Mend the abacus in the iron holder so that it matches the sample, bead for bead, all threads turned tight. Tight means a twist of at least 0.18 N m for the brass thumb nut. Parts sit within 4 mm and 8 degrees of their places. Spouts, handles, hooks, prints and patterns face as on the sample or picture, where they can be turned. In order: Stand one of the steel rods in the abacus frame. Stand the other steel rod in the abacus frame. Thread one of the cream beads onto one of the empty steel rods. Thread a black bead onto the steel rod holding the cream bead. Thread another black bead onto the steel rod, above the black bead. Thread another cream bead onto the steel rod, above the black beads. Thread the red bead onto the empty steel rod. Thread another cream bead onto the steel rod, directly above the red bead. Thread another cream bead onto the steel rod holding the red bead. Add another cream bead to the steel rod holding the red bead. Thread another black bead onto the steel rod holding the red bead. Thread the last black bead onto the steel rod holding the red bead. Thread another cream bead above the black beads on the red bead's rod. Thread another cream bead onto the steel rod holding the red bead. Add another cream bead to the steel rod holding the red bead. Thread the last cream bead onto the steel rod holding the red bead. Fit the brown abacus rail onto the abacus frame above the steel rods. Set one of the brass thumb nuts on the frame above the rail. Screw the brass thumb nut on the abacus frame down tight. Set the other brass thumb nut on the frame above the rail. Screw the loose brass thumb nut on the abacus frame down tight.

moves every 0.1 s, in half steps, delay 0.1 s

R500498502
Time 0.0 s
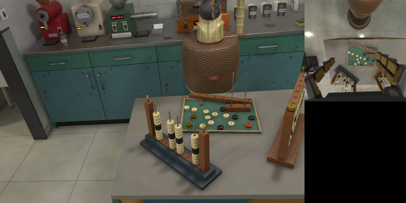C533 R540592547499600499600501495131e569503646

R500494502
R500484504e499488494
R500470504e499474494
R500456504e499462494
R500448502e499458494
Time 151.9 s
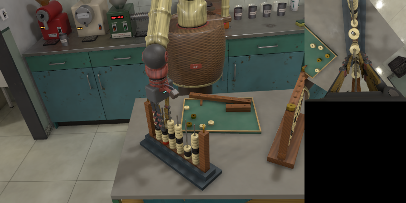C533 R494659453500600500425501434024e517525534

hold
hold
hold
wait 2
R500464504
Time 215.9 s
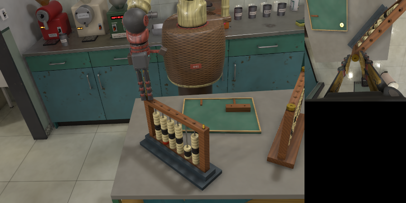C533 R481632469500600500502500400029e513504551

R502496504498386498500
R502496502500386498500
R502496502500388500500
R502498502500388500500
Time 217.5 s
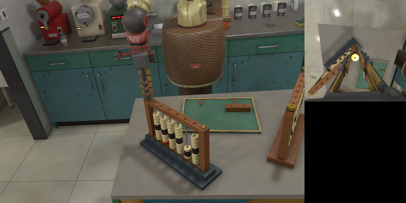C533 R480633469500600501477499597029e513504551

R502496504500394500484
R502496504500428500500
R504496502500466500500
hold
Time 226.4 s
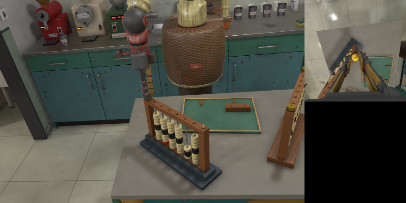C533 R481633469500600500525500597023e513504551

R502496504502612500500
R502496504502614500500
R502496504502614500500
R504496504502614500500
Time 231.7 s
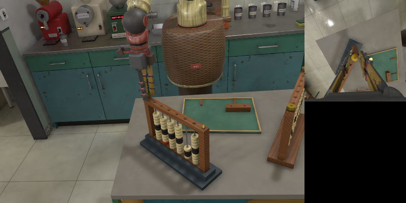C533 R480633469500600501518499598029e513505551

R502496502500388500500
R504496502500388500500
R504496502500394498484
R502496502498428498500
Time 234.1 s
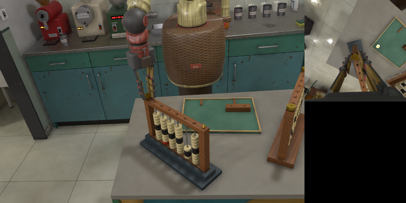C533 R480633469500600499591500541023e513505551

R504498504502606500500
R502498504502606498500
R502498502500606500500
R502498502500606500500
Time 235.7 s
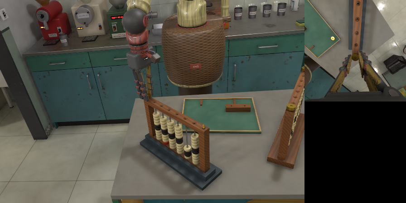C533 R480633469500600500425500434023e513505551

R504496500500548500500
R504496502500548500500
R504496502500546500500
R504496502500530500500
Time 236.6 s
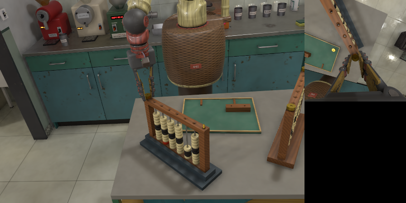C533 R481633469500600500404500471023e513505551

hold
hold
hold
hold
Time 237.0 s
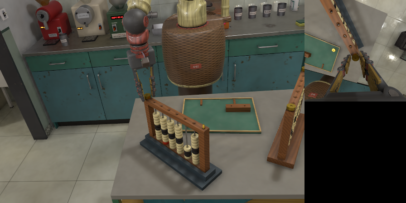C533 R481633469500600500404500472034e513505551

hold
hold
hold
R507468507500498500497
R517444512500492500500
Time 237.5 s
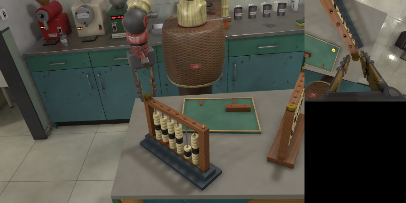C533 R481633469500600500404500472035e513505551

R542450522498480502500
R567482534500468500500
R575510537500464500500
R566524530500462500500
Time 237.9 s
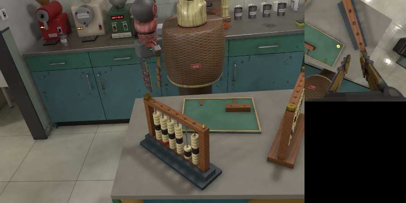C533 R490626474500600500410499456031e518498556

R556544529502462500500
R546556524500462498500
R540570524500462498500
R536572519500462498500
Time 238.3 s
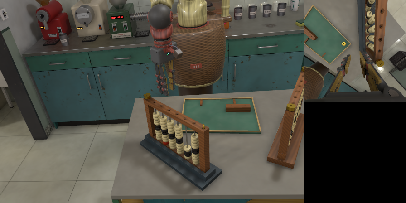C533 R502636478500600500425500433031e523498557

R536576521500462500500
R536576521500462500500
R536576521500462500500
R534574519498464500500
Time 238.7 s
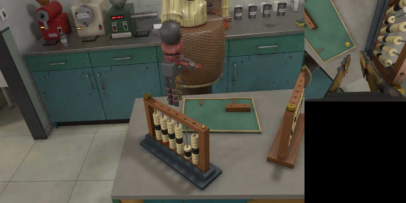C533 R509653482499600501447500415031e525504552

R534574519498464498500
R534574519498462498500
R532570519500464500500
R529562517500470500500
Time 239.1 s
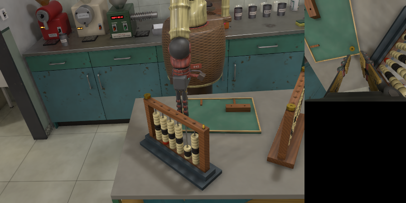C533 R517671486500600500474500403031e528515544

R523546512498478500500
R513530509498484500500
R505512507
hold
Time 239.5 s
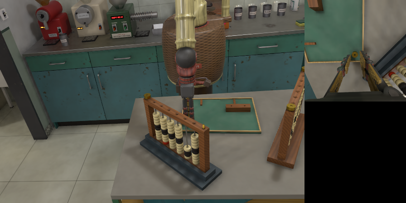C533 R521679487499600500487500401031e530520542

hold
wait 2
R498498502
R496498502
hold
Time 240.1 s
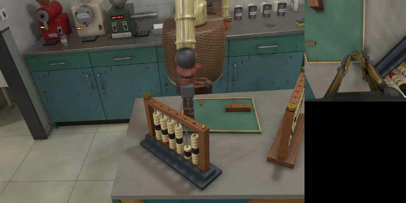C533 R521679487500600500486500401031e530520542

hold
hold
R498510502500498500500
R496522504500496500500
R498528504
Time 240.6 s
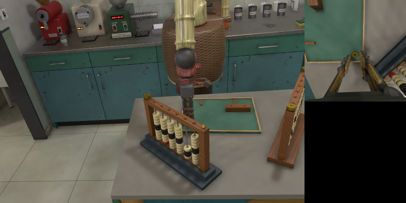C533 R520681487500600500487500401031e529522541

R498524500
R500522502
R500518502498500500482
R500508502498502500500
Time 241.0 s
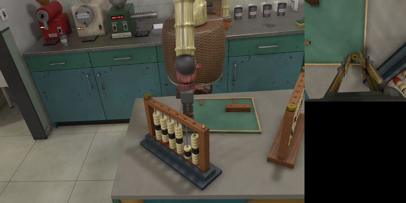C533 R520686487500600500488500401031e529525539

R500500504500506500500
R498496502500506500500
hold
hold
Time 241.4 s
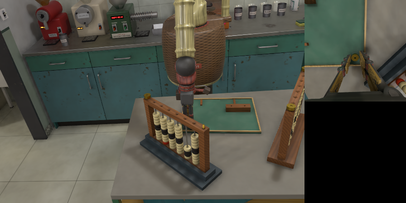C533 R520688487500600500485500401025e529526538

hold
hold
hold
R500468498500496500500
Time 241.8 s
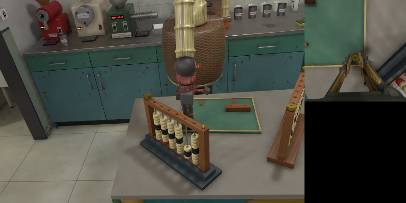C533 R520688487500600500485500401023e529526538

R501438492500492500500
R502422478500480500500
R505430468500468498500
R506438456500464498500
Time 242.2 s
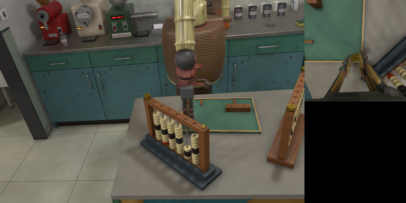C533 R520676484500600500495500400023e530518542

R504444452500462500500
R504448456500462500500
R506446456500462500500
R506446456500462500500
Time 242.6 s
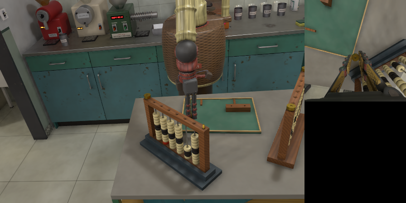C533 R521667475500600500519500402023e531515542

R504446454500462500500
R504450454500464498500
R504450452498464498500
R504452452498462500500
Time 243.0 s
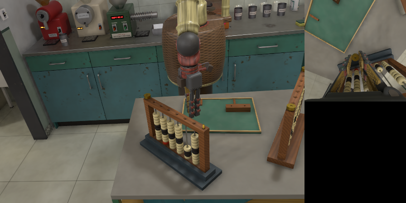C533 R522656466500600500545500411023e532514542

R504452452500462500500
R504452452500462500500
R504452450500462500500
R504454450498464500500
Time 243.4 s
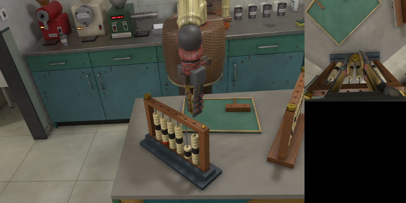C533 R523647455500600500568500426023e533514540

R507456448498464500500
R507458448498462498500
R505456446500462500500
R503458446500462500500
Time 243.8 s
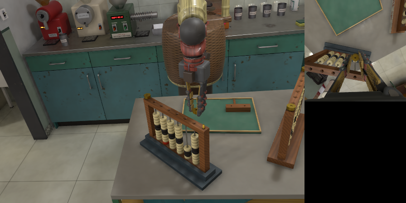C533 R525637442500600500587500450023e534518535

R505460446498464500500
R505460446498464498500
R505460446498462500500
R505462444500462500500
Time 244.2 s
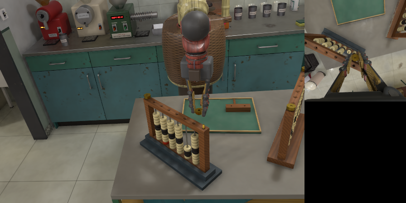C533 R525630432500600500596500472023e534522531

R507462442500462500500
R507466446498466500500
R504470454498470500500
R503476468498476500500
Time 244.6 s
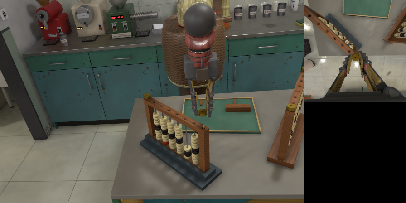C533 R527623420500600501600500499023e535535524

R502482482498484500500
R500490496498492500500
hold
hold
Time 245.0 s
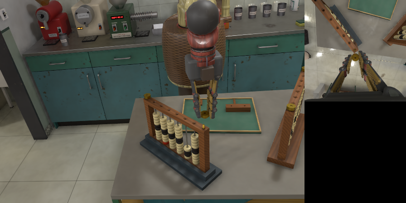C533 R527619413500600500599500512023e535545520

hold
hold
hold
R496516518
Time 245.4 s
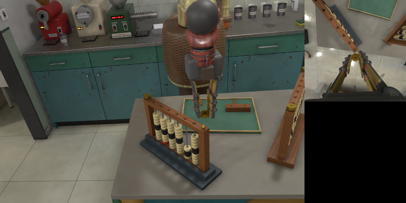C533 R527619413500600500599500511023e535545520

R494534526
R494538526
R496528518
R499520510
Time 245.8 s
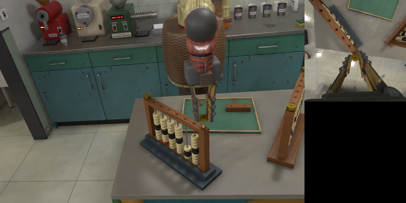C533 R526626417500600500599500511023e535540522

R499514506
R500512504
R497510506
R497508506
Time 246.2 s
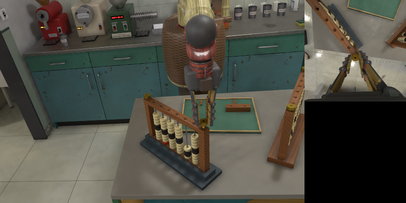C533 R526630417500600500599500511023e535542521

R497506506
R499504506
hold
hold
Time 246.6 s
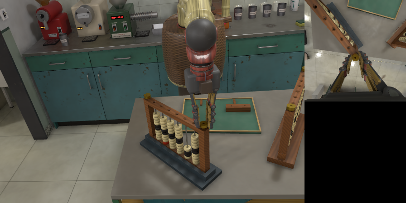C533 R527632416500600500599500511023e535543521

R497500506500544500500
R497500506500586500500
R497500508500606500500
R497500506500608500500
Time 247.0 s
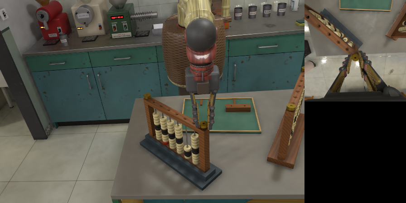C533 R526632416500600500596500473023e535542521

R497500506502608500500
R497500506502608500500
R499500506500608500500
R499500508500608502500
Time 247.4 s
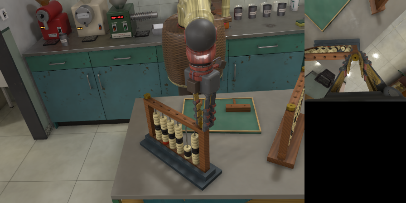C533 R526632416500600500559500419023e535543521

R499500508502608502500
R497500506502608502500
R497500506502608500500
R497500508500608500500
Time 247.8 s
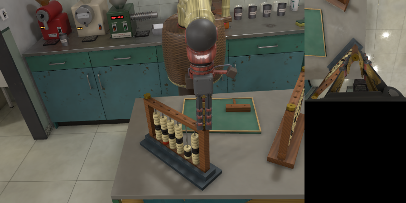C533 R527632416500600500485500401023e535543521

R499500508500608500500
R499500508500608500500
R497500508502608500500
R497500508502600500510
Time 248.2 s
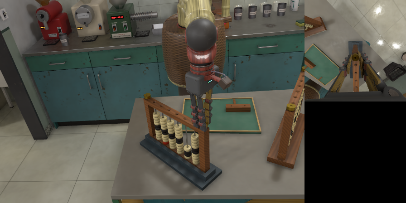C533 R527632416500600499415500448023e535542521

R497500508502564500506
R497500508502526500500
hold
hold
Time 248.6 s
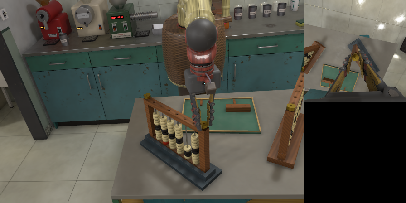C533 R527632416500600500401500484024e535543521

hold
hold
hold
hold
hold
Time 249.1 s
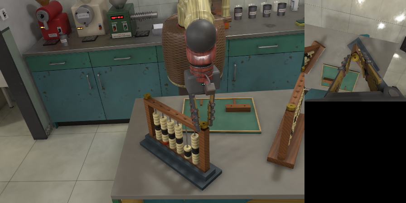C533 R526632417500600501401500484029e535543521

hold
R499496508
hold
hold
hold
